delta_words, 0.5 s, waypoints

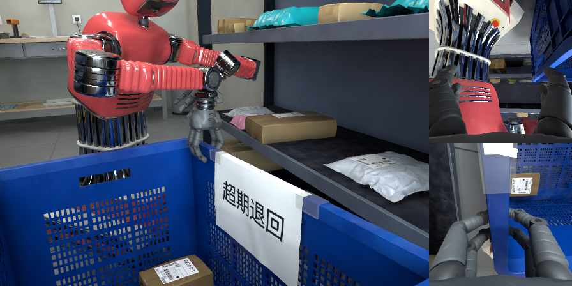R -39 336 1043, -3 100 0, -88 -2 -47, 12, tips 18 -15 145, 18 12 146, -18 13 146, -18 -13 145. L -128 231 1286, -74 66 -17, 21 -1 -98, 126, tips 18 82 142, 18 -82 142, -18 -82 142, -18 82 142. Camera 785, -1 27 96, 100 3 0

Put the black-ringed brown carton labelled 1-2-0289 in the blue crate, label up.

R right 1 down 2 near 1 tipaway 0 open 13t500492500i500510500m500510500r500490500 L right 0t500500500i500500500m500500499r500501500
